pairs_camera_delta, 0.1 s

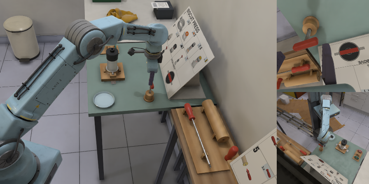R 52 -97 1106, -8 67 74, -1 -74 67, 72. Base. Camera 1690, 8 -67 -74

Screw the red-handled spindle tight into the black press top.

position x=+4 y=+11 z=+2 rotation rx=+0.4 ry=-5.0 rz=-5.2 | base forward=+0 left=+0 turn_left=+0.0
